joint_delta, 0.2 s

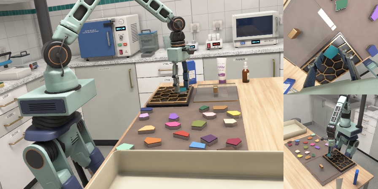R joints -38 37 -10 97 8 46 51, 478 269 85, 1 1 -100, -45 -89 -1, 62. Torso joints 417. Base. Camera 683 -1064 447, -28 92 -27, 96 25 -12

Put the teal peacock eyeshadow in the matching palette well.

R483513485488513502564497
